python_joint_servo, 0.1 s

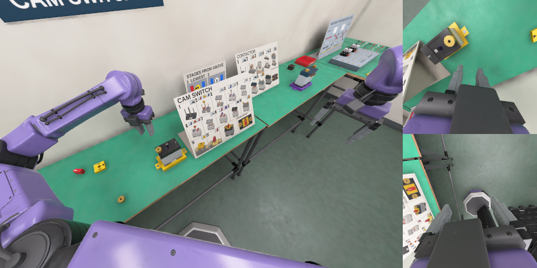R joints 149 60 45 97 76 118 -153, 481 -360 258, 0 0 -100, -64 -76 0, 94. L joints 90 70 104 114 -38 -128 -88, 447 297 162, -1 -1 -100, -2 100 -1, 33. Torso joints 727. Base. Camera 126 13 588, 63 10 -77, 16 -99 0
right.servo_j([2.592, 1.051, 0.785, 1.692, 1.333, 2.057, -2.662])
right.gripper.move(0.094)
left.servo_j([1.563, 1.219, 1.809, 1.998, -0.671, -2.231, -1.531])
left.gripper.move(0.033)
torso.move(0.727)
base.move(0.000, 0.000, 0.000)

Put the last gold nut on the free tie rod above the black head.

right.servo_j([2.592, 1.050, 0.785, 1.691, 1.334, 2.057, -2.662])
left.servo_j([1.560, 1.219, 1.809, 1.986, -0.681, -2.230, -1.545])
base.move(0.000, 0.000, -0.001)
